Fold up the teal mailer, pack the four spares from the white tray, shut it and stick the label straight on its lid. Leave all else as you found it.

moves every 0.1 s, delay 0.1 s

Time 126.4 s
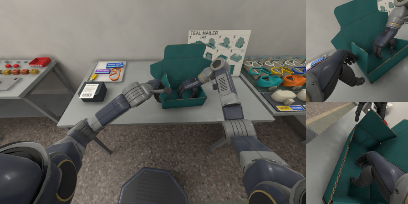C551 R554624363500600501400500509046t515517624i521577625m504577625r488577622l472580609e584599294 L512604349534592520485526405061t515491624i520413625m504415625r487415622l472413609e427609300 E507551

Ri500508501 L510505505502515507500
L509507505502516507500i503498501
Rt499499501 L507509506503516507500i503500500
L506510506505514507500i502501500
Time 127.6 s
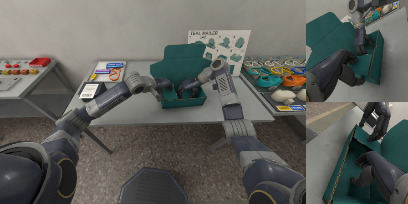C551 R554624363500600501400500509046t515517624i521577625m504577625r488577622l472580609e584599294 L519609355523596519426529440061t515491624i521415625m504416625r487415622l472413609e420598306 E507551

Rm501500500 L502504514499518502500
L502505513499517504500
Ri500508500 L502505511500517506500
Rt499497501 L503507509501516508500
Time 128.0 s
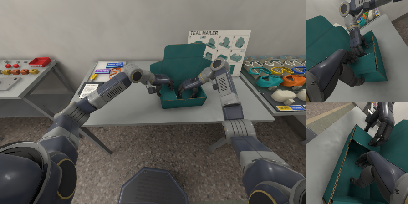C551 R554624363500600501400499509046t515517624i521577625m505577625r488577622l472580609e584599294 L520611361522597511410524464061t515491624i521415625m504415625r487415622l472413609e423591311 E507551

L502506506501512507500
Ri500508501
Lm501501501
Rm499500500
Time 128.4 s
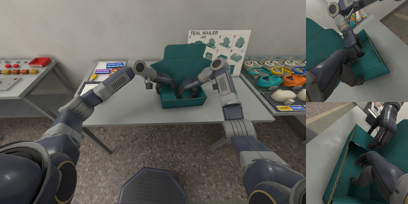C551 R554624363501600501400500509046t515517624i521577625m505577625r488577622l472580609e584599293 L520613363516598509404518478061t515491624i521415625m504415626r487415622l472413609e426588314 E507551

Lm500501500
Rt498497500i499508501 L501502500500500501500t500498500i500502500m500503499r500502500l500501500
L500506501501502506500t500490500i500510500m500511499r500510500l500510500
Rt498496500 L498513502502504512500t500488500i500512500m500512500r500512500l500512500
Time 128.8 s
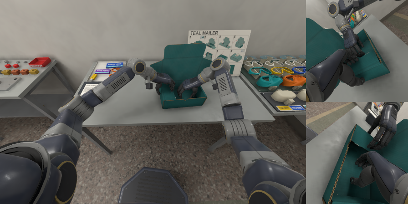C551 R554624363501600501400500509046t515517624i521577625m504577625r488577622l472580609e584599293 L520613363516598509404517478060t515491624i521416625m504415626r487416622l472413609e426588314 E507551

Rm500501501 L495517502503505515500t500497500i500501500m500501500r500508500l500506500e507484509
L493517502503505514500t501495499i500500499m500498499r500499500l500499500
L493514501502504510500t501493499i500504499m500502499r500499500l500499500
L493512500502503505500r500501500l500504500
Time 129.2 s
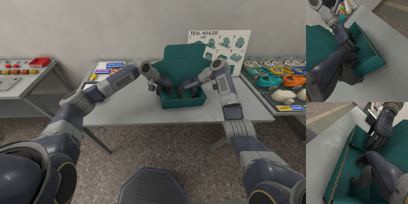C551 R554624363500600501400500509046t515517624i521577625m504577625r488577622l472580609e583599294 L517619364497599513401499485047t515483624i521421625m504420626r487425622l472422610e428583317 E507551

L494510500r500501500
L497506501500501500500t500497500i500504500m500503500r500501500l500505500
L499502501t500497500i500504500r500501500
Rt499496501i500509501 Lt500496500i500505500m500502500l500503500
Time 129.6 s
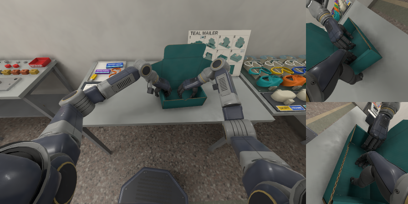C551 R554624363500600501400500509046t515517624i521577625m504577625r488577622l472580609e584599293 L515622364494599515401496488036t516476624i521426625m504425625r487426622l472427610e428584316 E507551

R500501501500500500500 Lt500495499i499506500m500503500r500502500
Rm501501500 Lt500494499i499507500m500504500l500502500
Rt499498500i500503500 L500500500t500494499i500507499m500504500r500502500l500503500
R499501497t499501500i500495500m500499500 Lt500492499i500507499m500504500r500502500l500503500
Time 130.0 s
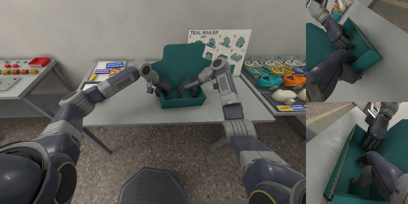C551 R553624363500600501400500509054t515513625i521585626m504578626r488577622l472580609e583598292 L515622363494599515401495488027t516472623i521430625m504429625r488428622l473430610e427584315 E507551

Rt499502500i500493500 Lt500490498i500508498m500504499l500503500
R500502498t500505499i500501499 Lt500489497i500509498m500504499r500502499l500503500
R500508498499500500500t502522496i500494499m500495498 L500499499t501487497i500510498m500505499r500502499
R499515497499500499500t503535490i500487498m500491497 L501498498t501486496
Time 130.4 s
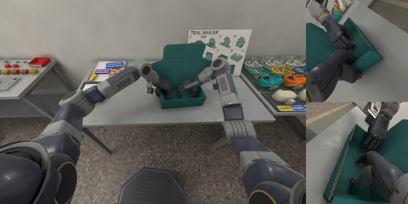C551 R553624363500600501400500509052t514514625i521583626m504577626r488577622l472580609e583599292 L515622363494599515401495488024t516471624i521432625m504431625r488430621l473434610e427584315 E507551

R499517497t504535491i500485499 L500500498500500499500t501485496i499511498m500505499l500502500
Rt500486503i501496501m500505502 L498503498501501497500t501483494i499512497m500506498
Rm500508502 L498504499501502497500t502482494i499513497r500501500l500502500
L499505500500501497500t502482494i500515496m500507498
